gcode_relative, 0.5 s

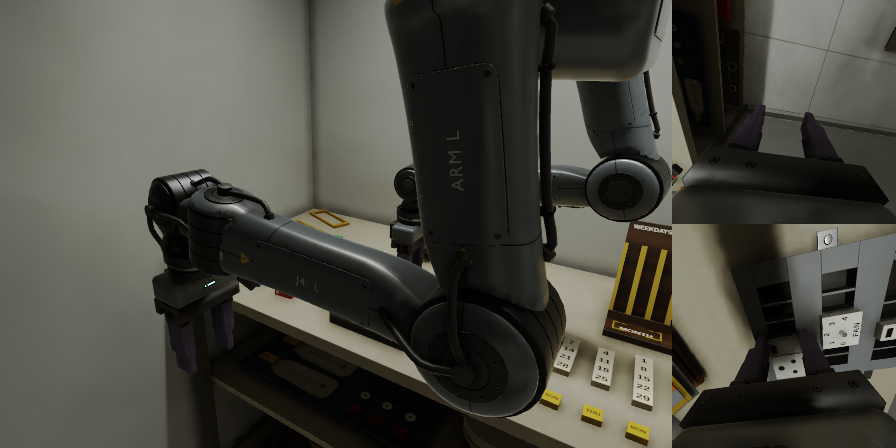R 273 -267 56, 1 -1 -100, 0 100 -1, 44. L 330 229 132, 0 0 -100, 0 100 0, 52. Base. Camera -105 532 500, 55 -76 -35, -81 -58 -1

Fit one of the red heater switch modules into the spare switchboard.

T1 G91 G1 X0.3 Y0.2 Z3.4 A0.0 B0.0 C0.0 S54.7
